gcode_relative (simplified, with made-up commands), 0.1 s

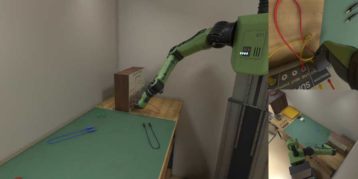R 271 -596 54, 11 -93 -34, 54 34 -77, 0, tips 16 36 124, 16 57 125, 7 44 68, -10 41 61. Base. Camera 918 270 478, -57 -77 -28, -81 59 1

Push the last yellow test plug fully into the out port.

G91 G1 X-2.3 Y4.0 Z0.9 A-0.5 B1.0 C0.0 S5.3
M100 (thumb) 0.0 -3.3 0.1
M100 (index) -0.9 2.2 0.0
